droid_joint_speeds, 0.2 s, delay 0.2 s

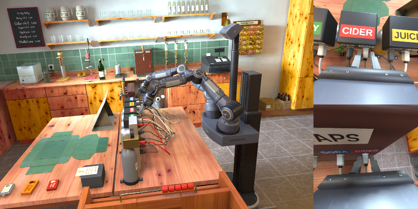R joints 38 47 21 50 -28 43 -26, 669 -561 168, 57 -14 -81, 0 -99 17, 25. L joints -58 70 -77 69 51 49 -8, 666 15 227, 56 -1 -83, -1 -100 0, 25. Torso joints 497. Base. Camera 685 1579 823, -9 -94 -33, -99 11 -5

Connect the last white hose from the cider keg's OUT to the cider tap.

[0.07, -0.19, 0.02, 0.21, 0.04, -0.02, 0.00, 0.77, -0.10, -0.08, -0.04, 0.08, -0.05, 0.04, 0.00, 0.77, 0.000, 0.000, 0.000, 0.00]
